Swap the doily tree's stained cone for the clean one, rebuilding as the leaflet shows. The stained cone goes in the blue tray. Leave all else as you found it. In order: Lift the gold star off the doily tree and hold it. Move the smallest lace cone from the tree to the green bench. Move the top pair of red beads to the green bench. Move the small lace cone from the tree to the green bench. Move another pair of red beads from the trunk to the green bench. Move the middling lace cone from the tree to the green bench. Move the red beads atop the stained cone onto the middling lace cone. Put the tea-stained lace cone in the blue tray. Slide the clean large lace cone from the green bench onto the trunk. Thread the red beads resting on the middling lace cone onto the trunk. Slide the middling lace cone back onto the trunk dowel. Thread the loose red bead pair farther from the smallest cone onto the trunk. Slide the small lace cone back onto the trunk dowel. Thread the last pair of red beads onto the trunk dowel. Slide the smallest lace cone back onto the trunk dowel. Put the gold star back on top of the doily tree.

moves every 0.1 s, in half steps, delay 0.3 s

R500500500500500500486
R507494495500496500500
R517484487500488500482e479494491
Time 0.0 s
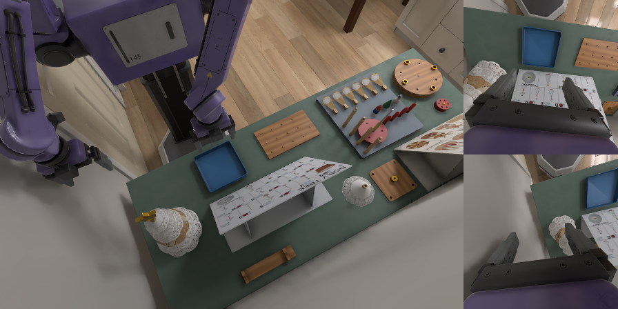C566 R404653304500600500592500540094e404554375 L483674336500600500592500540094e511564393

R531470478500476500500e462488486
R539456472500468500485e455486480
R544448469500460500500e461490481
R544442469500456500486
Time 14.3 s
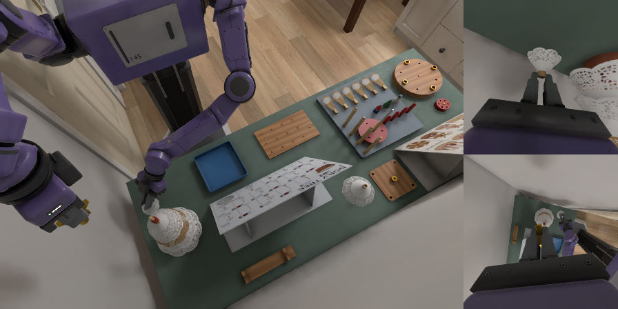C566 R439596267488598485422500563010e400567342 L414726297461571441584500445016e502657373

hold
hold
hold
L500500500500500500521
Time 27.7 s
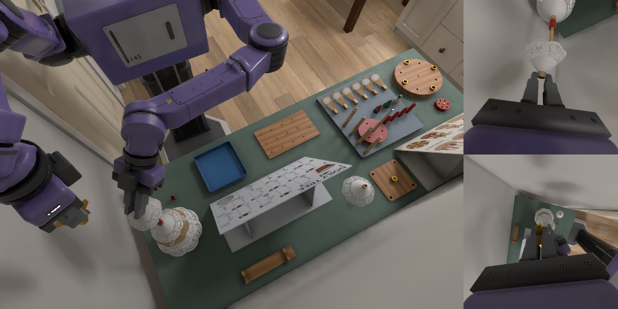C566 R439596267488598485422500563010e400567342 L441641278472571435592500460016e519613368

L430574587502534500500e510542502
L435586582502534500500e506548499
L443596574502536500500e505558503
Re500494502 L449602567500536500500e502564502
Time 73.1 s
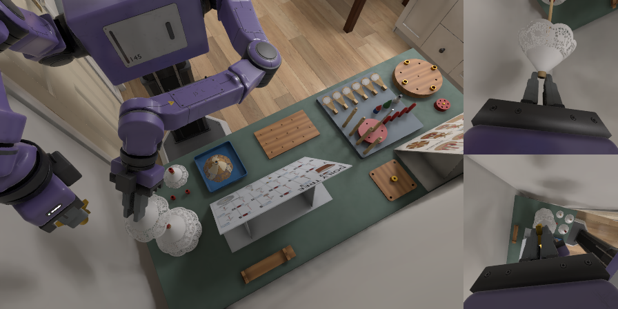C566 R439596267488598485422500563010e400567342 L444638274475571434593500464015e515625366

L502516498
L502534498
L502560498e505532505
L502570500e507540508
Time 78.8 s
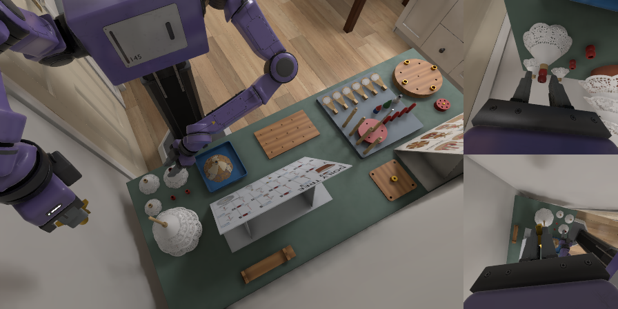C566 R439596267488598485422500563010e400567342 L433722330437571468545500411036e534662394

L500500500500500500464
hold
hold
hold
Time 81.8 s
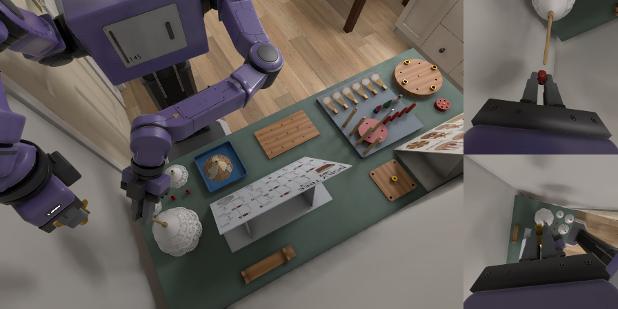C566 R439596267488598485422500563010e400567342 L443652274474571434593500463017e517628367

hold
L500508500
L502516500e502512502
L502522502e500518502
L502524502
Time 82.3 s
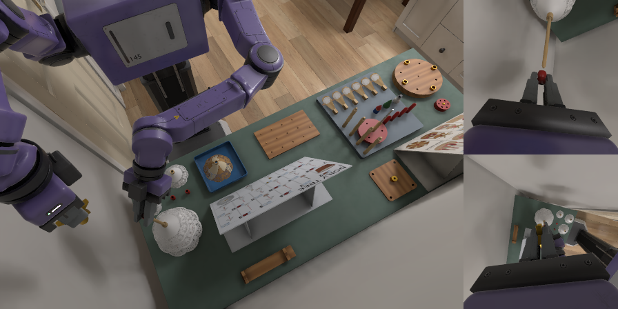C566 R439596267488598485422500563010e400567342 L444653274474571434593500463017e517629368

L500528500
L500536500
L500552500
L500570500e500534508
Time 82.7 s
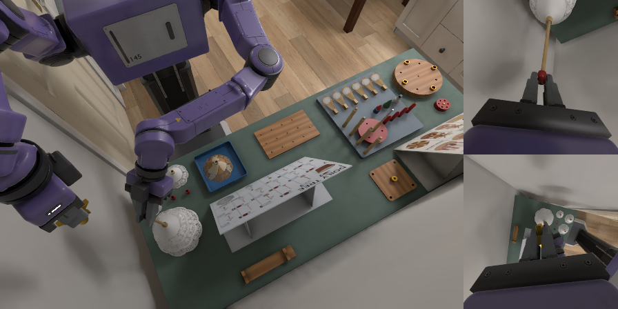C566 R439596267488598485422500563010e400567342 L444656274474571434593500463017e517631368

L500586500e498544510
L500594502e496548511
L500590502e494542509
L500578500e494536509
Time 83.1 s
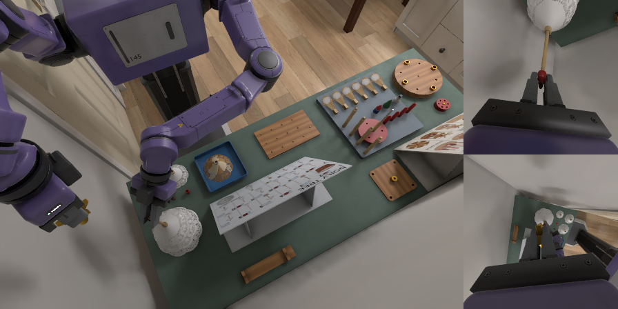C566 R439596267488598485422500563010e400567342 L444664274474571434593500463017e517635369

L500560500
L500542500
L500522502
L500510502
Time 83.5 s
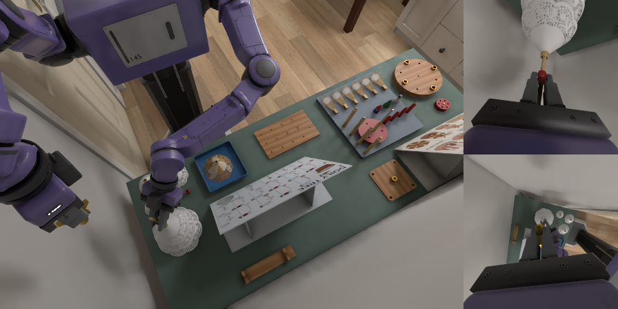C566 R439596267488598485422500563010e400567342 L444680274474571434593500463017e516642370

hold
hold
hold
L500498500500500500520
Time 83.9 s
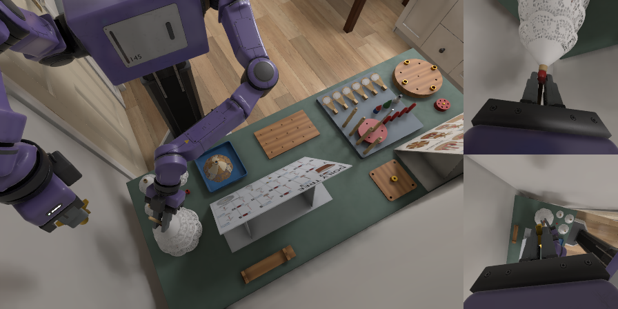C566 R439596267488598485422500563010e400567342 L444686274474571434593500463017e516644371

hold
hold
L500500500
L502498502
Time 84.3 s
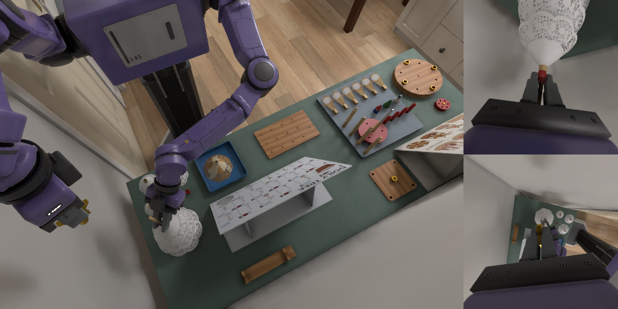C566 R439596267488598485422500563010e400567342 L444686274474571434593500463021e515644371

L507484516
L511472533
L515472563500508500500e556498526
L514490587500518500500e569508541
L509518608500530500500e576518555
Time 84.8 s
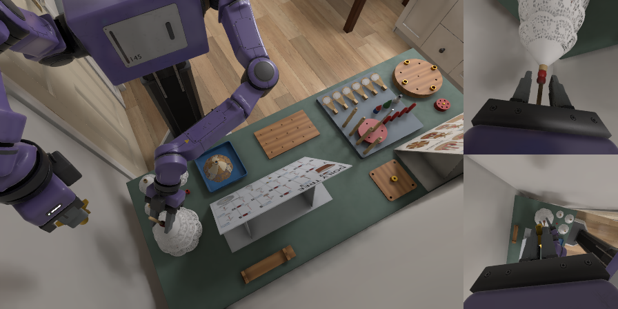C566 R439596267488598485422500563010e400567342 L444685274474571434593500463037e516644371

L503544619502538500500e572524563
L498564622502542500500e566526565
L495572620502544500500e557526566
L491578617500546500500e550522562
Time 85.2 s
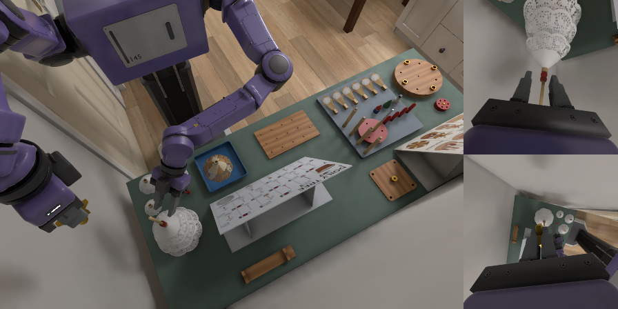C566 R439596267488598485422500563010e400567342 L446682288469570436589499455037e527645377

L490580614500548500500e539520556
L486586614502548500500e532518550
L483590607502546500500
L476592593502540500500
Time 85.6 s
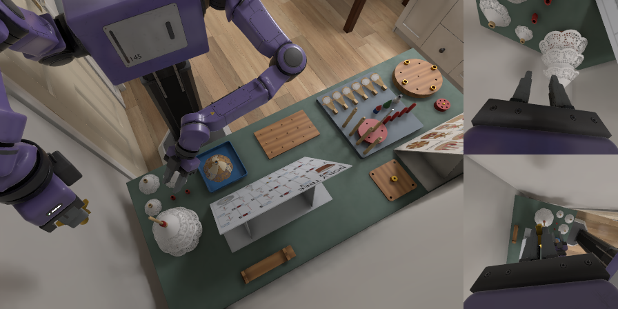C566 R439596267488598485422500563010e400567342 L446694308454571447575499434037e538649389

L470588571500534500500
L467572540500522500500
L466552513500514500500
L478530499e480518489
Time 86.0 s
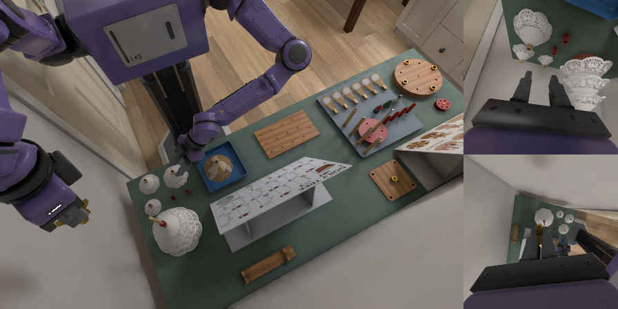C566 R439596268488598485422500563010e400567342 L443709327441571462554500416037e542653396

hold
hold
hold
L489512494
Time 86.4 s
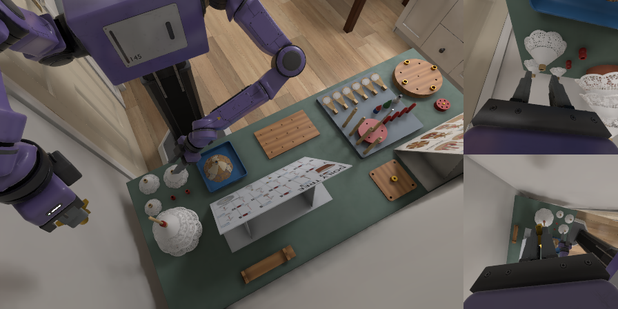C566 R439596267488598485422500563010e400567342 L437720332437571468545500410037e538656395

L476524487
L470530485
L476526489
L485516493
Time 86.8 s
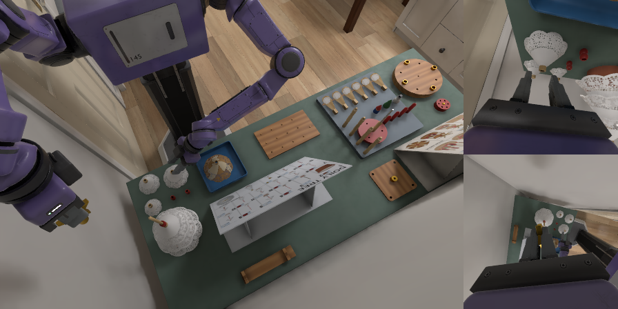C566 R439596268488598485422500563010e400567342 L437721332437571468545500410037e538657395

hold
hold
hold
L500498500500500500464
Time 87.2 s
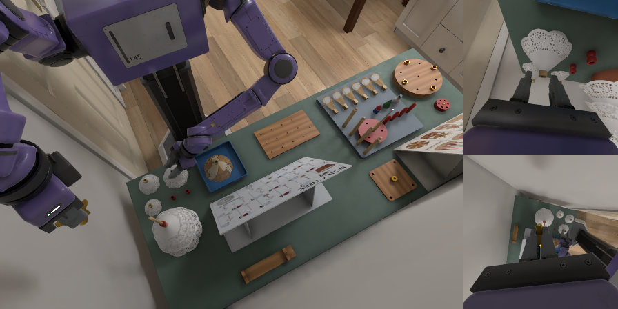C566 R439596267488598485422500563010e400567342 L432726329437571469544500410037e533660392

hold
hold
hold
hold
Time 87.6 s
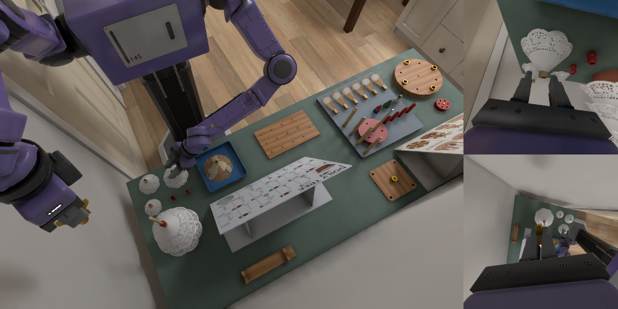C566 R439596267488598485422500563010e400567342 L432726329437571468545500410023e533660391

hold
L500478500
L500454500e512486501
L501422496e519472496
L502402492e521460490
L501384486e521446480
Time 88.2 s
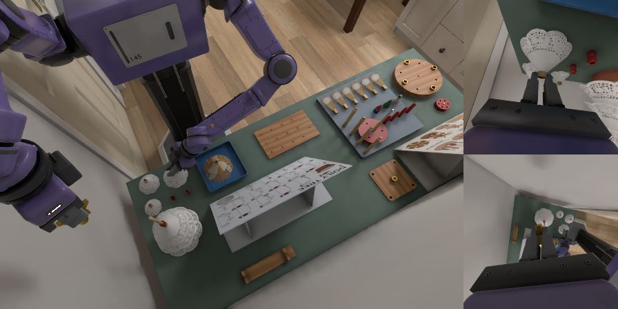C566 R439596267488598485422500563010e400567342 L432725329437571468545500410015e533659391

L502376480e519440478
L504374470e516436475
L506374464e510434473
L507376459e504432472
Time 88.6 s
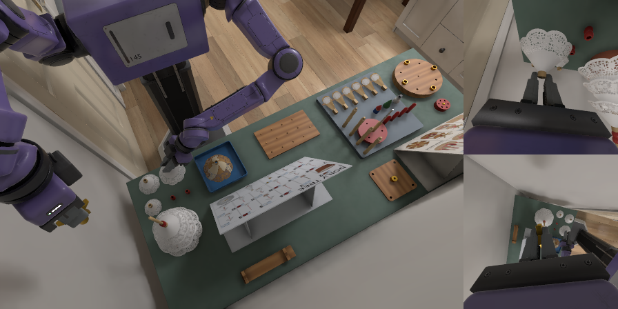C566 R439596267488598485422500563010e400567342 L433712328437571468545499411015e537653390

L508376453500498500500e500434473
L510380445500488500500e494434472
L511382439500476500500e493430474
L512384435500466500500e486432472
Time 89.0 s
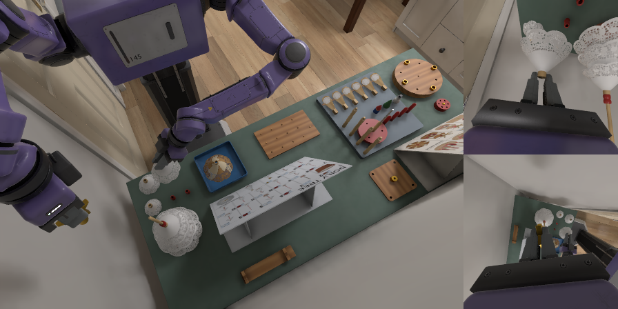C566 R439596267488598485422500563010e400567342 L434687322437571468545500411015e539642385

L513386429500460500500
L515390423500458500500
L516392417500456502500e467424472
L517396412498456500500e457432470
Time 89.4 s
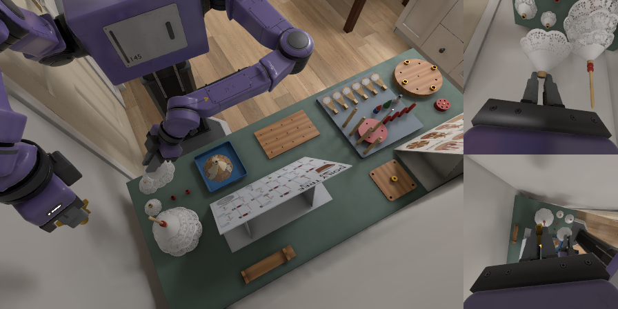C566 R439596267488598485422500563010e400567342 L436665312441571461555500416015e537629381

L520402408498454500500e451436471
L522412400498456500500e441442469
L522430396498458500500e437452470
L519472404498464500500
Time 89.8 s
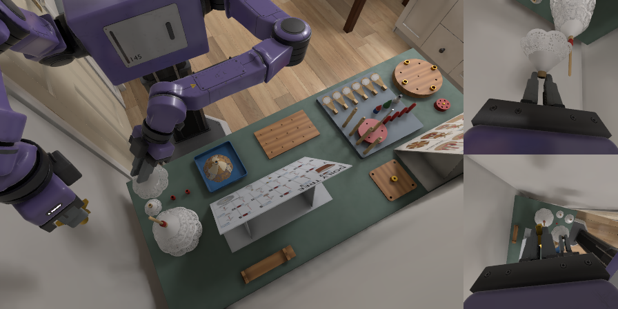C566 R439596267488598485422500562010e400567342 L438646298453571448575500433015e532617376

L517512420498470500500
L511542449498480500500
L507546475500488500500
L503534495
